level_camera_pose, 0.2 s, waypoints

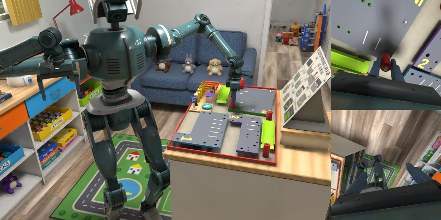R -397 453 1030, -1 100 0, -95 -1 -32, 110. L 346 727 1506, 0 100 -1, -13 -1 -99, 26. Base. Camera 800, -1 46 89, 100 3 0
R401613508499600500405499468110 L586682627500600499487499401026 B500500500

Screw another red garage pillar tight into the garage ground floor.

L586682627500600498442499418018
